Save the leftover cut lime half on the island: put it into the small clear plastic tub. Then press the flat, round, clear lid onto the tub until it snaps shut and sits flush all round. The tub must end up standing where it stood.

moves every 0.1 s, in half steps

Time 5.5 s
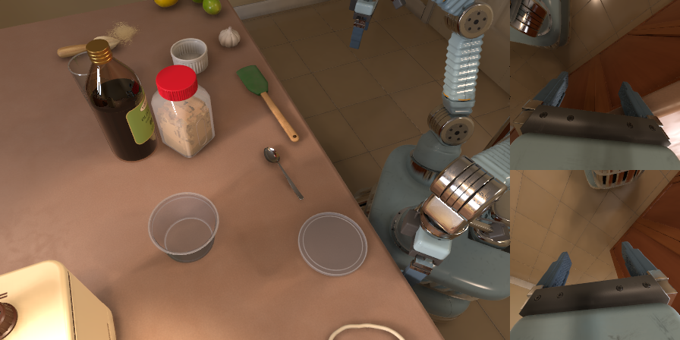C554 R581676508500600500460500409094e652653498 L575669326500600500459500409094e631648368

R502498500 L502498500
R502492500 L502492500
R502480500e500482500 L502480500e500482500
R502464498e502464500 L502464498e502464500
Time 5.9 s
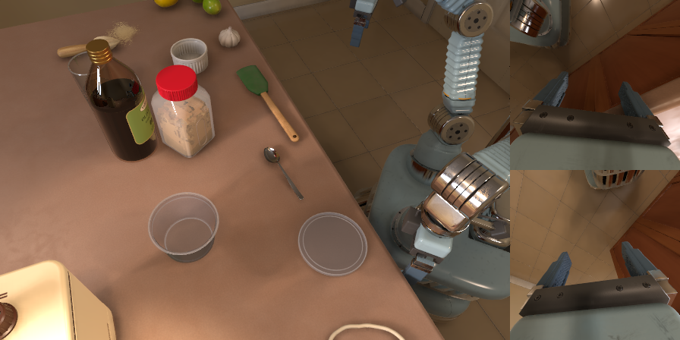C554 R581673508500600500460500409094e651652498 L575667326500600500459500409094e631647368

R502450498e500454500 L502450498e500454500
R502442500e494456499 L502442500e494456497
R500444500e494458499 L502446500e496456497
R502452500e498456500 L502452500e498456500
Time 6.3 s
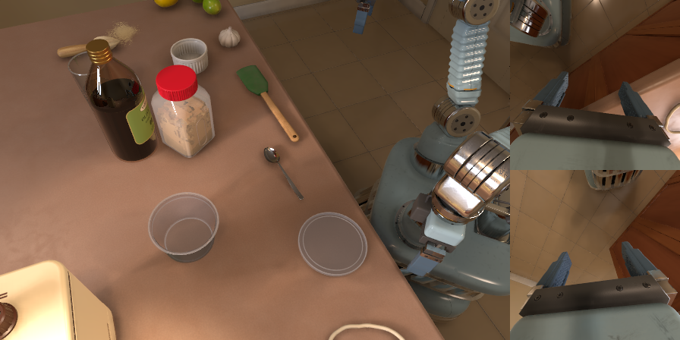C554 R581664508500600500460500409094e651642498 L575657326500600500459500409094e630638367

R502456500e502458500 L502456498e500458500
R502456500e502458500 L502456500e500458500
R502462500e504458501 L502462500e504458501
R502474500e508460501 L502472500e507462505
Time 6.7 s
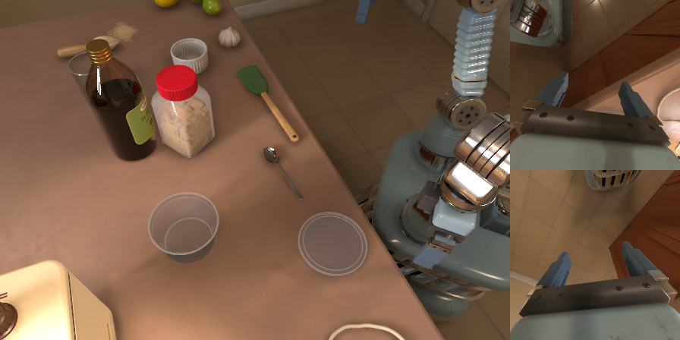C554 R581655508500600500460500409094e651633498 L575649326500600500459500409094e630629367

hold
hold
hold
hold
hold
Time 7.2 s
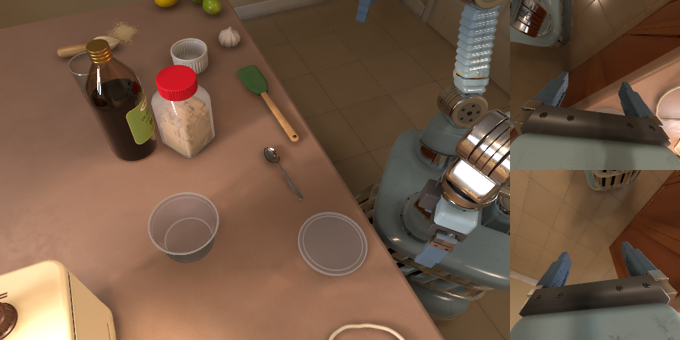C554 R581654508500600500460500409094e652630498 L575647326500600500459500409094e631626368

L498496502498504502482
L491494504496510501500
L482490509491518502500
L475486512487526504500
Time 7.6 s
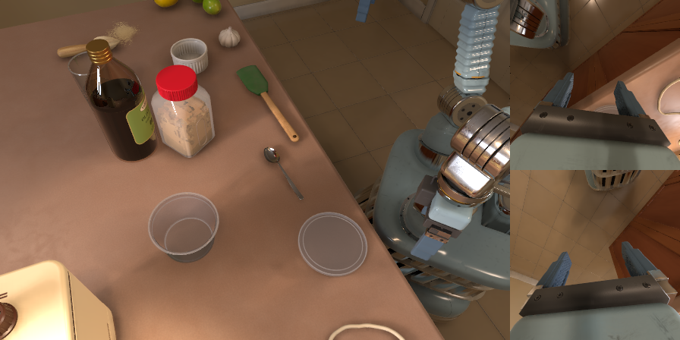C554 R581654508500600500460500409094e652630498 L573647327499600497453497412076e631626368

L471484515485532505500
L468482516484534507500
L462480519484534507500
L455478522483532505500
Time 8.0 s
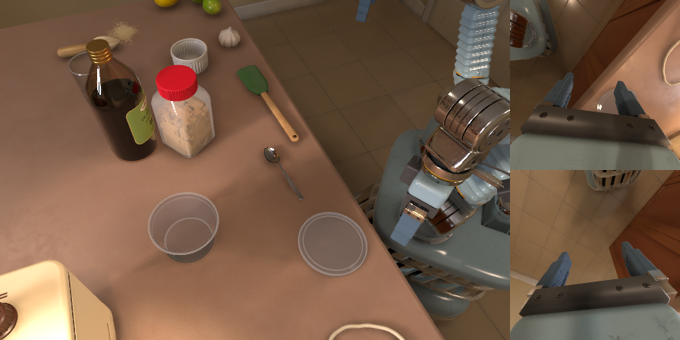C554 R581654508500600500460500409094e652630498 L566643330493599486434485426076e632626367

L443474530483534505500
L437470533485534505500
R502496498 L430468536484534507500
L430470536485532505500
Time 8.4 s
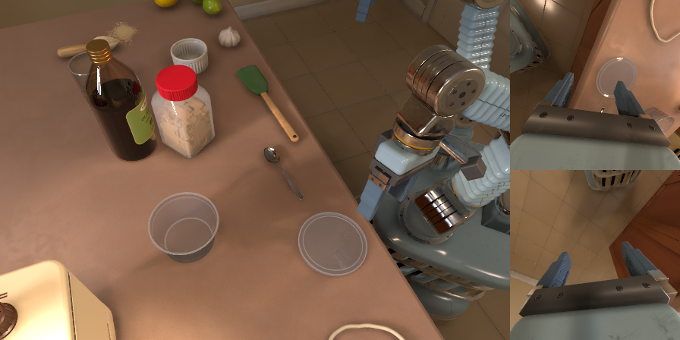C554 R581654508500600500460500409094e652630498 L554639336487597478421476444076e625627364

L439472533485532505500
L450476527487530506500
L470484517491522504500
L484490509493514503500
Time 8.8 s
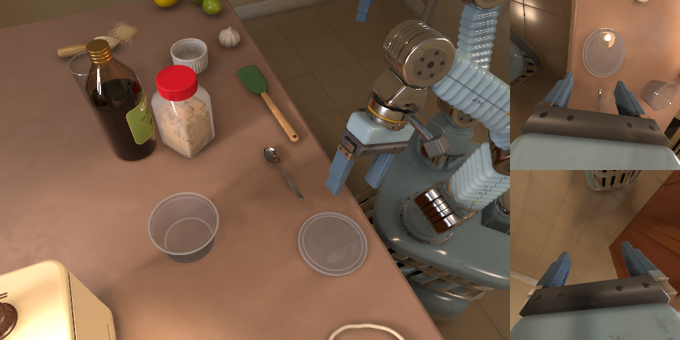C554 R581654508500600500460500409094e652630498 L542634342478593472411469467076e618627361

L493494503
L498496502498502502500
hold
hold
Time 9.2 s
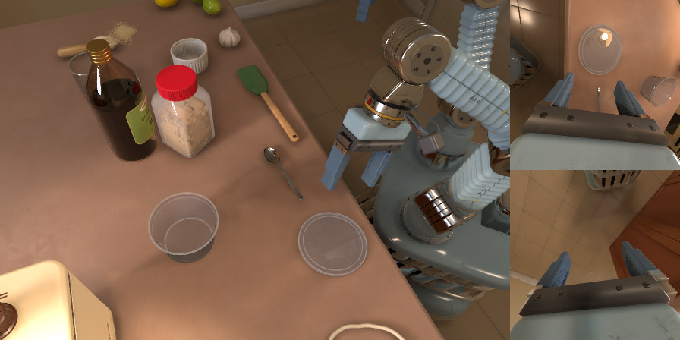C554 R581654508500600500460500409094e652630498 L540633343476592470411467470076e618627361

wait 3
L504496499
L506494499
hold
hold
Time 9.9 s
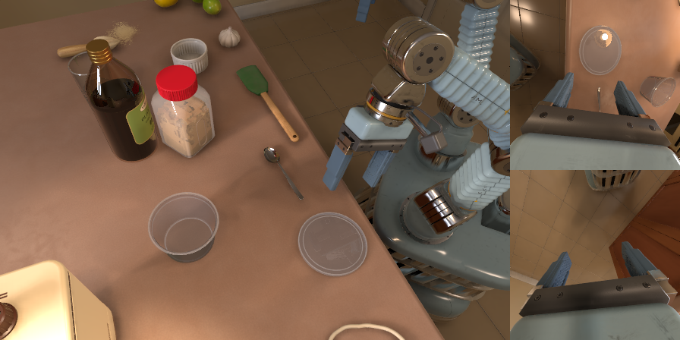C554 R581654508500600500460500409094e652630498 L541633343476592470411467470076e618627361

hold
L495498507498504502500
L487498516493510503500
L476498530487518504500e497498507
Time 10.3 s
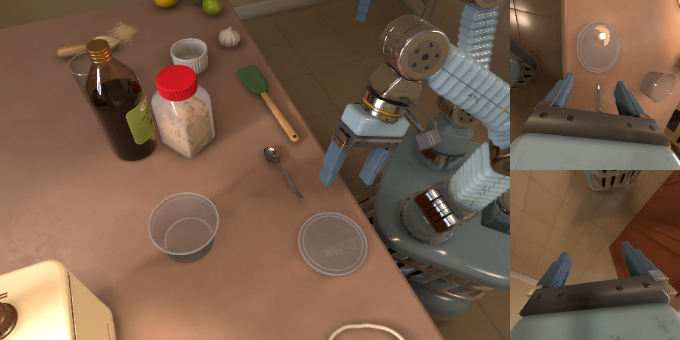C554 R581654508500600500460500409094e652630498 L539633345473591468410465475076e618627361

L465498544483524505500
L458498551478526506500
L455498557478530506500
L455496557478530506500
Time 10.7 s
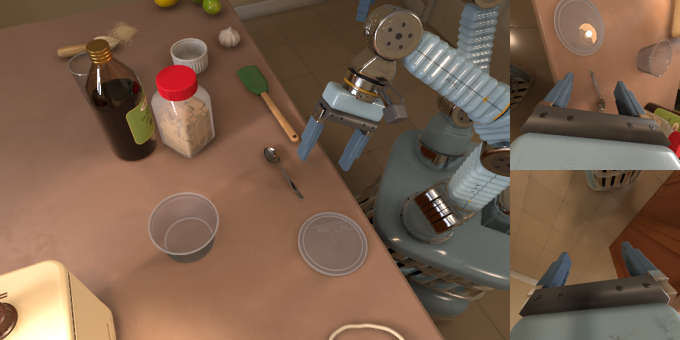C554 R581654508500600500460500409094e652630498 L530633356463585461408460499076e616627361

L455496557478530508500
L453498556478530508500
L453498556478530506500
L450498562478532506500
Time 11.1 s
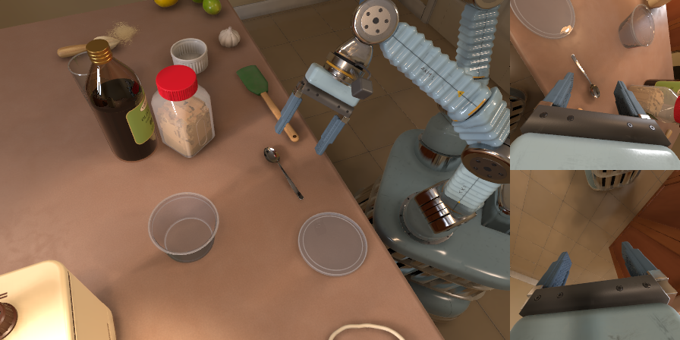C554 R581654508500600500460500409094e652630498 L519633368451576457413458526076e609629359

L447498565478532506500
L444498569479532504500
L439500572479532502500
L437502576479532502500
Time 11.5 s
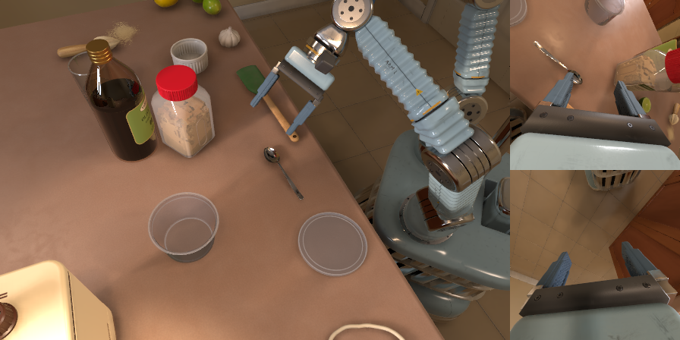C554 R581654508500600500460500409094e652630498 L507633383439568459423462551076e593633358

L437500576479532502500
L437500576477532502500e425530539
L437500576477532502500e433530544
L434500577479532502500
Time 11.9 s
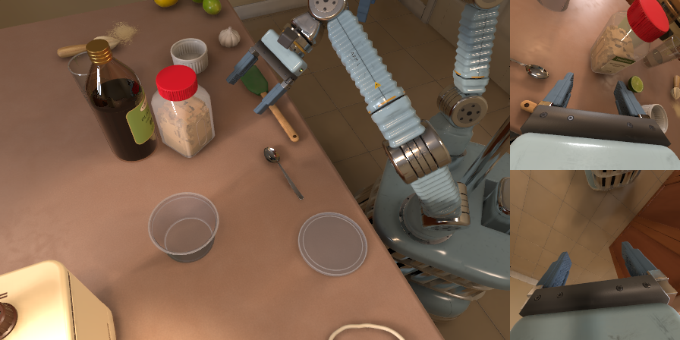C554 R581654508500600500460500409094e652630498 L493634399430562464437472573076e577640366

L437500576479532502500
L435502573479532502500
L434502567479532504500
L428506556479532504500
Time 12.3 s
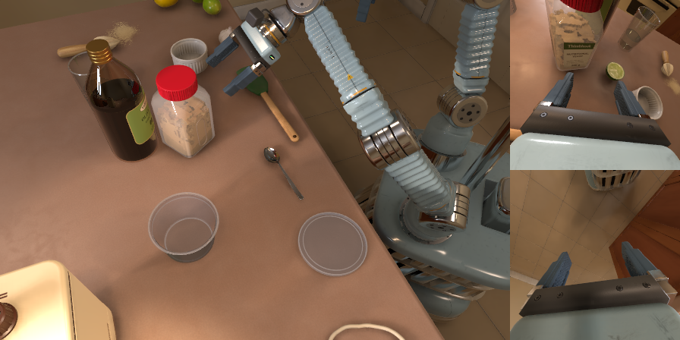C554 R581654508500600500460500409094e652630498 L479635414422556472456484589076e569645378

L427510541479532502500
L426512525479530502500e466532530
L428512513481528503500
L442510505485522501500
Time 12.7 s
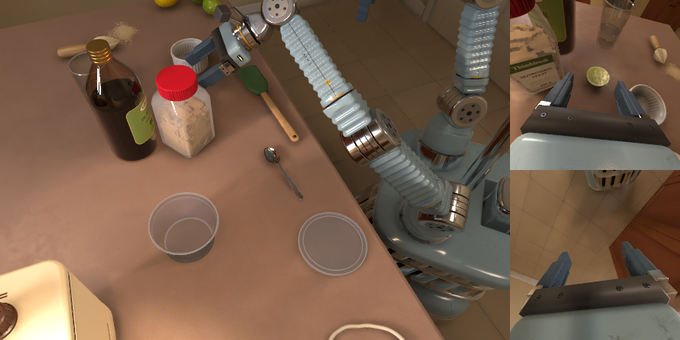C554 R581654508500600500460500409094e652630498 L466638420417553480474496596076e562651385

L463504501491514502500
L484500499
hold
L500496498500500500500
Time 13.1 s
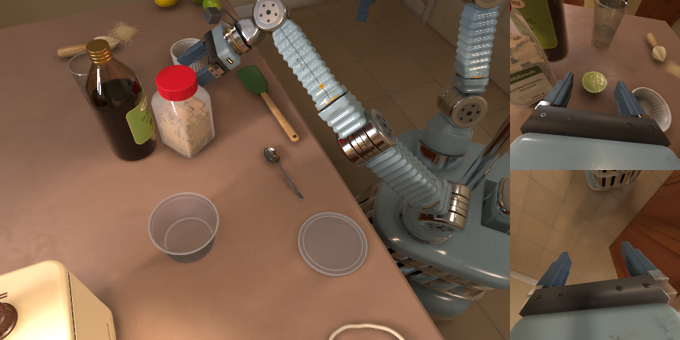C554 R581654508500600500460500409094e652630498 L461639420416551483480500598076e561653386

hold
hold
L498502498500500500497
L491508496
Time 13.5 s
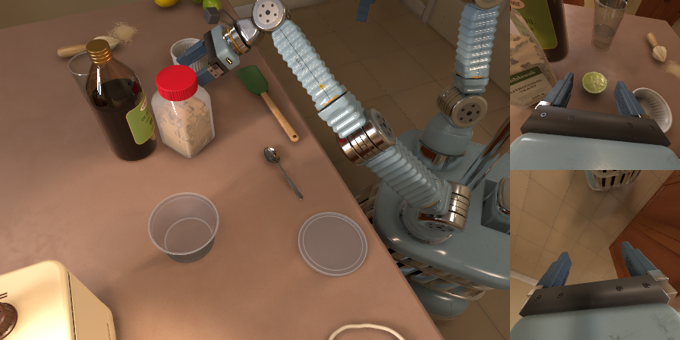C554 R581654508500600500460500409094e652630498 L460640420416552483480500598073e560653387

L481518494
L473524493500502500497
L471526492
L475524493500500500497
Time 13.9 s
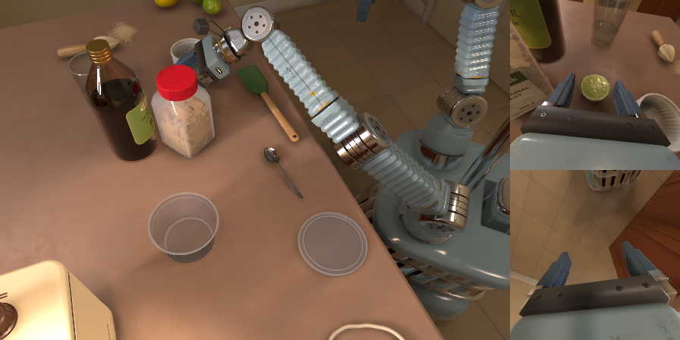C554 R581654508500600500460500409094e652630498 L454645419416552483481500598067e558655387

L483514495
L491506496500500502497
hold
hold
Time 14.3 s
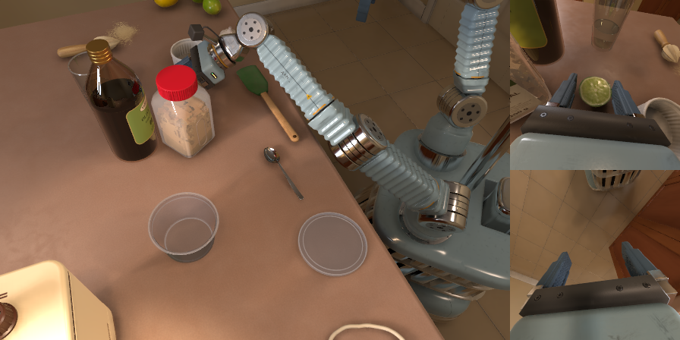C554 R581654508500600500460500409094e652630498 L452647418416551483481500598064e557657387

L502498500
L502498500500500500497
hold
L502496498500500500497
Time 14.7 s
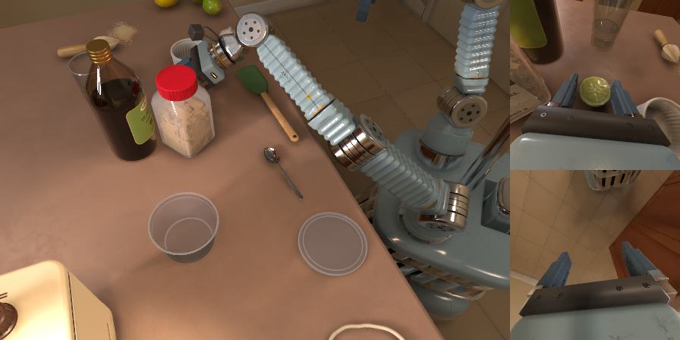C554 R581654508500600500460500409094e652630498 L452647419416551483481500598058e557657387

hold
L502498498500500500497
hold
L502498500500500500497
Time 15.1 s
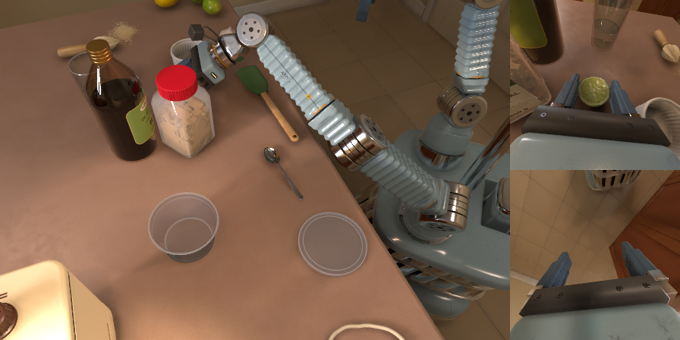C554 R581654508500600500460500409094e652630498 L452647418416551483481500598055e557657387

hold
hold
hold
L510492500502500500497
L518484501
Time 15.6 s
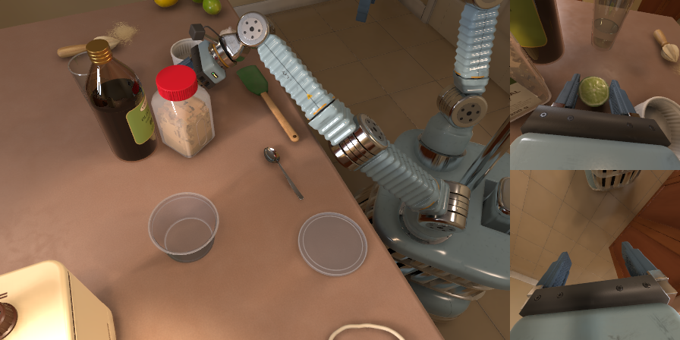C554 R581654508500600500460500409094e652630498 L453647419416551483481500598054e557657386

L536470495
L553462490500498500500
L574460473500496498500e529466444
L586464463500496498500e538462430
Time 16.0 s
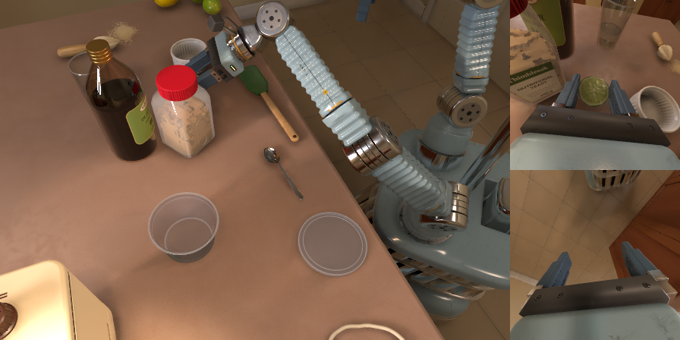C554 R581654508500600500460500409094e652630498 L465640415416552482479500598054e562651379

L594466453502496498500e551458422
L597468451503494496500e562458430
L598466447503494496500e569458438
L588466443503494496500
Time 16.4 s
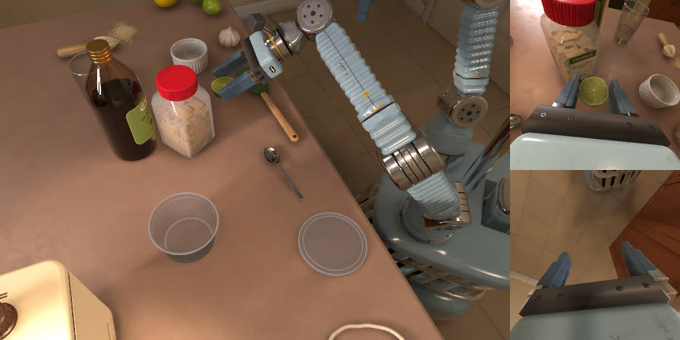C554 R581654508500600500460500409094e652630498 L484634405417553480475498597054e575642363

L566470431503492496500
L540470418503490494500
L512470405505490493500
L495472397508490491500
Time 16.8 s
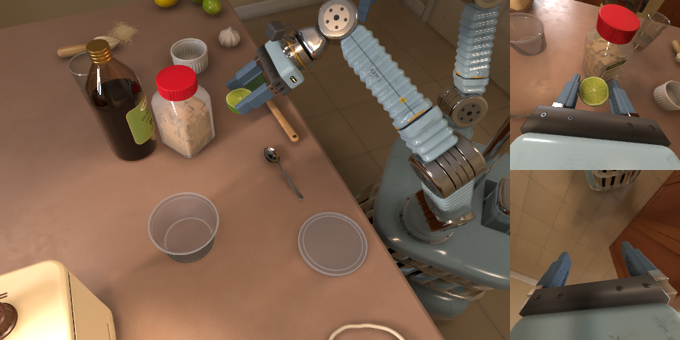C554 R581654508500600500460500409094e652630498 L490628387421557476469496595054e588636356

L486472390507488493500
L486472391505488493500e486510487
L482474391505490495500e476516489
L478482392503492494500e471518492
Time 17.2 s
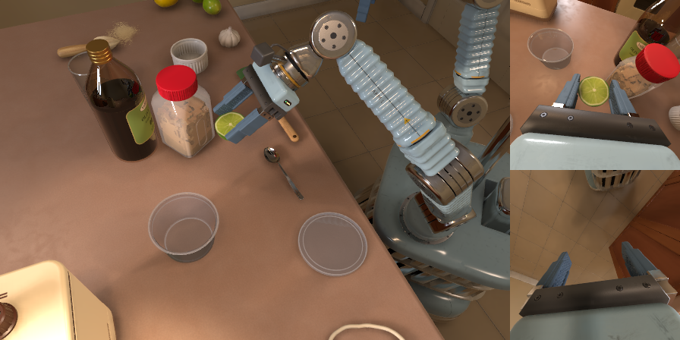C554 R581654508500600500460500409094e652630498 L487624368425561474463494593054e586638353

L469490394e473520491
L462498401496500501500e476520485
L454508402493504505500e480522476
L451514403491506506500e479526474
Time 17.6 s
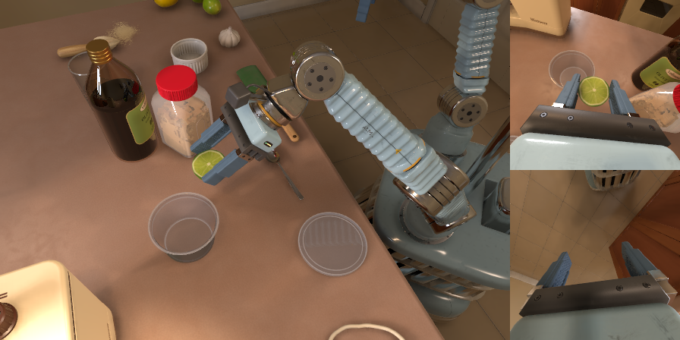C554 R581654508500600500460500409094e652630498 L478625343425561473463496593054e581642350

L452514407491508506500
L455510416493508507500
L465506436495506507500
L477504461495502505500
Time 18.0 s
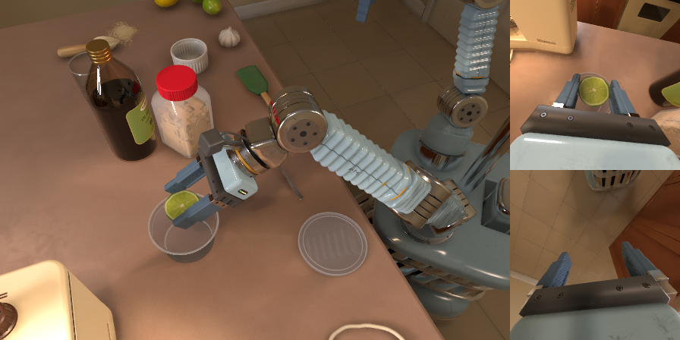C554 R581654508500600500460500409094e652630498 L469628327422557474468499595054e575647347

L491498482
L499496496
hold
hold
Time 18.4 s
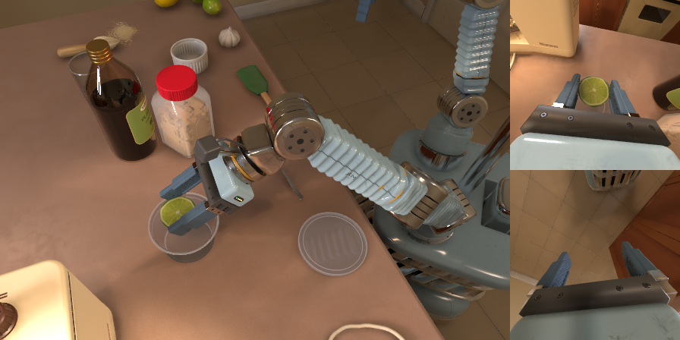C554 R581654508500600500460500409094e652630498 L468628326422556473468500595054e573648347

hold
hold
L504494503
L503494505
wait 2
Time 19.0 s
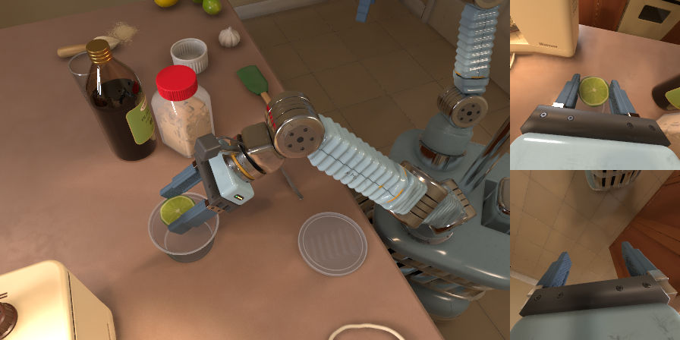C554 R581654508500600500460500409094e652630498 L468628326422556473468500595054e573648348

hold
L504504501500500498500
L504514501501500494500
L502528500504500489500
L502540502505500485500
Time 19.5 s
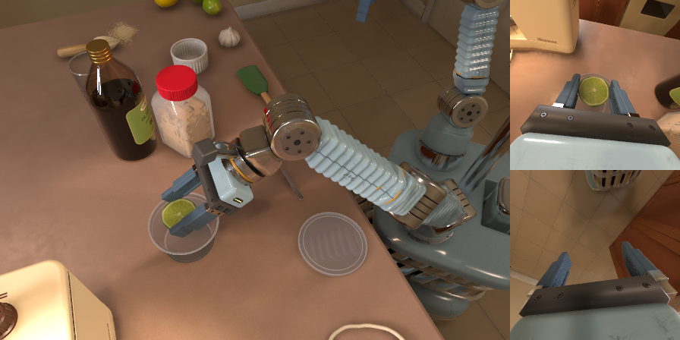C554 R581654508500600500460500409094e652630498 L468631326424560474468500595054e572649348

L502546500505500483500
L504542501505500485500
L504536503505500487500
L504532501504500489500
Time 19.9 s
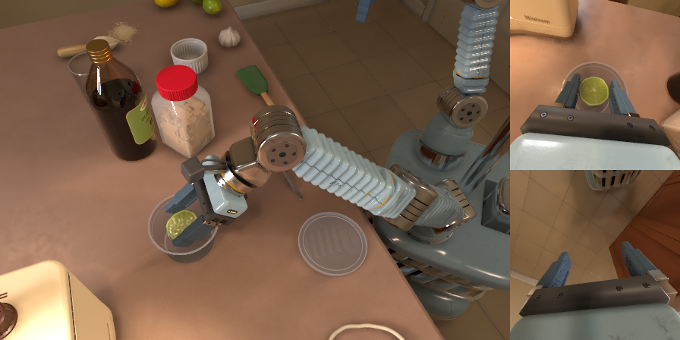C554 R581654508500600500460500409094e652630498 L468641326431569476468500595054e570651348

L504522501503500493500
L504512501501500494505
L504502501
hold
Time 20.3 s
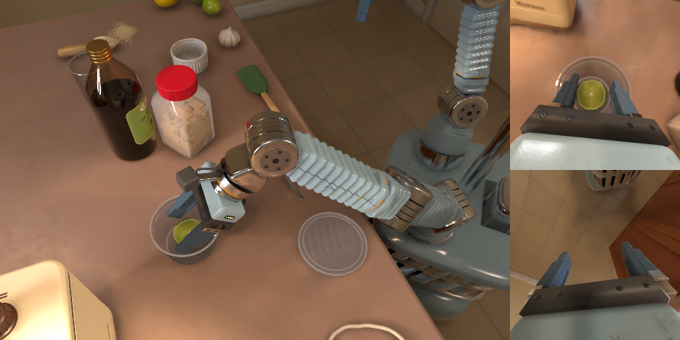C554 R581654508500600500460500409094e652630498 L468645326434572477468500595059e568652348

hold
hold
hold
hold
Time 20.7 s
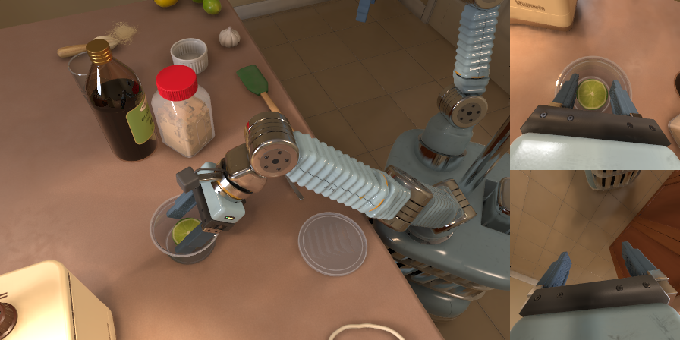C554 R581654508500600500460500409094e652630498 L468645326435572477468500595059e568652348

hold
hold
L502490502500500502500
L502480502499500506500
L504466501498500512500
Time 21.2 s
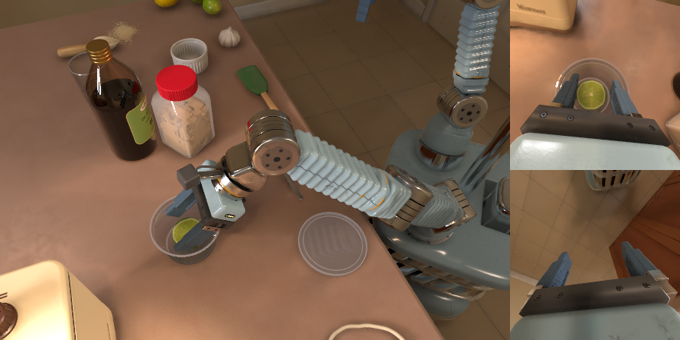C554 R581654508500600500460500409094e652630498 L468643326433570477468500595059e569652348

L506452499495500515500
L512442502492498519500
L519440508492494519486e538478481
L537448509491488517500e557470476
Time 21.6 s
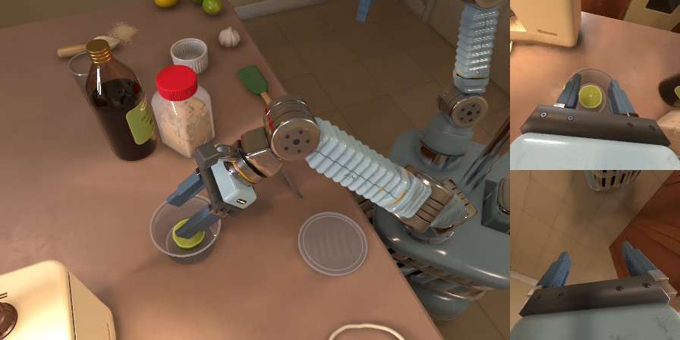C554 R581654508500600500460500409094e652630498 L470633327426561473466500594052e575648345

L554464514490482510500
L574482518489474504500
L585494522490468498500
L592502521493466495500
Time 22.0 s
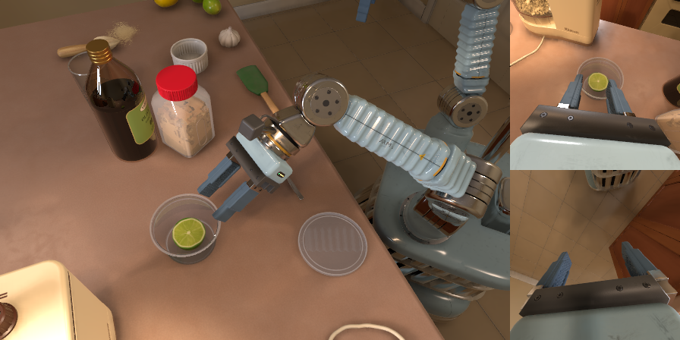C554 R581654508500600500460500409094e652630498 L485630331431555453447506585045e592638346

L592504518493468495500
L592514507496474491500e588448596
L593524495502482490500e587460600
L594532479508494489500
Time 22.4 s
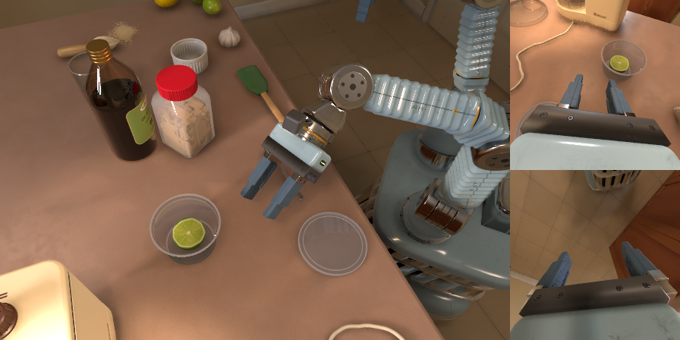C554 R581654508500600500460500409094e652630498 L504634331443558441434511575045e610627364

L590538464514500488500
L578540456519504487500
L560538452521506488500
L542534451523508486500
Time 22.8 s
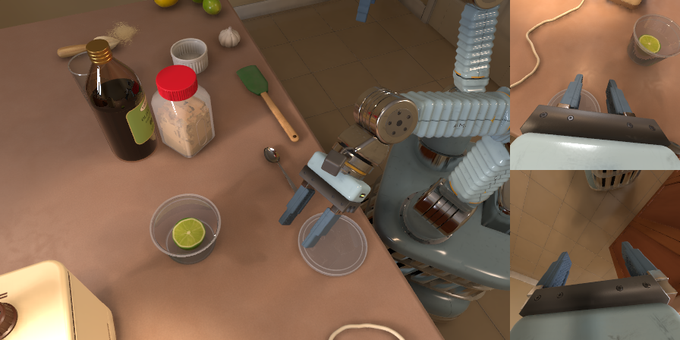C554 R581654508500600500460500409094e652630498 L519643322446569452438506578045e624626369

L525528454525510486500
L513520466521508488500
L506512477514506492500
hold
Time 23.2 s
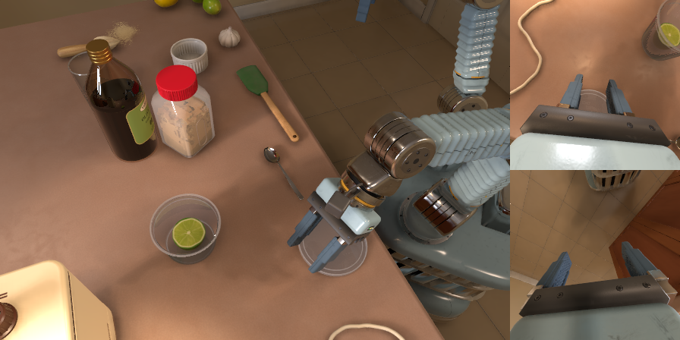C554 R581654508500600500460500409094e652630498 L521647316449579465443500582045e622627363

L503498496
hold
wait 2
L502496498
L503498496
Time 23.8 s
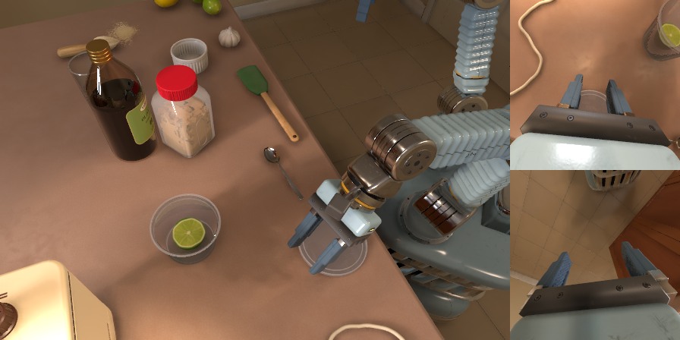C554 R581654508500600500460500409094e652630498 L521647315449578465443500582045e621627363

hold
hold
hold
L500502500
L498508498500500498500
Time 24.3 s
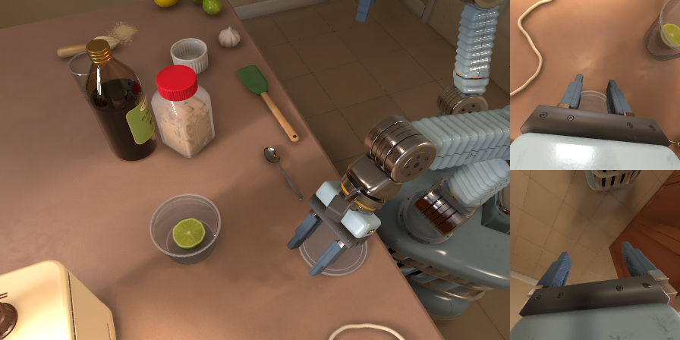C554 R581654508500600500460500409094e652630498 L521648315449579465443500582045e621627363

L496516497
L496522497
L498518498
L502510500
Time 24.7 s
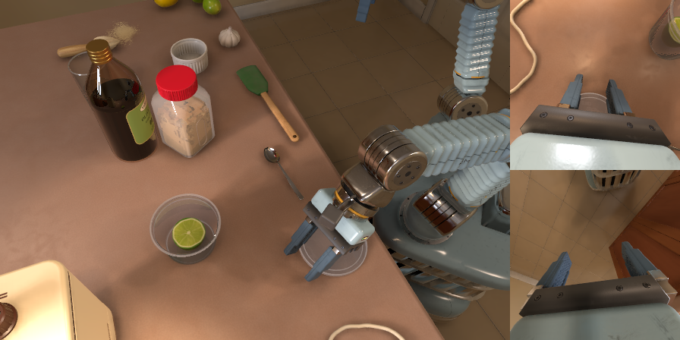C554 R581654508500600500460500409094e652630498 L520652315450579465443500582045e621627363

L507502503
L515498505
L525496509
L534498515
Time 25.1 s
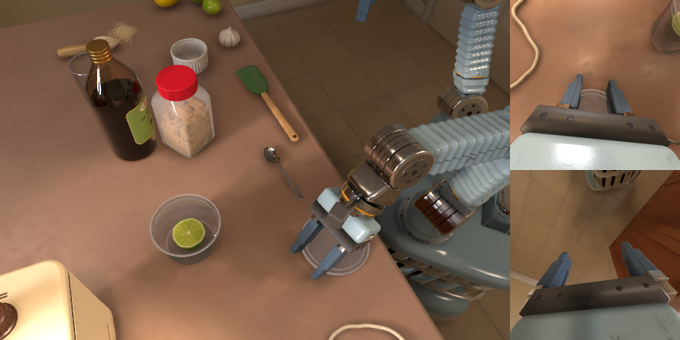C554 R581654508500600500460500409094e652630498 L523652316450579465443500582045e624626364

L539498520
L541496520
L541496518
L538496515
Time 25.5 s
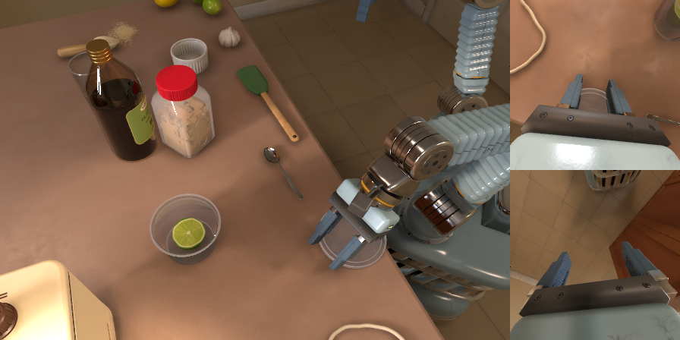C554 R581654508500600500460500409094e652630498 L530652320450579465443500582045e632626369

L530498512
L521498508e520502502
hold
L504498501
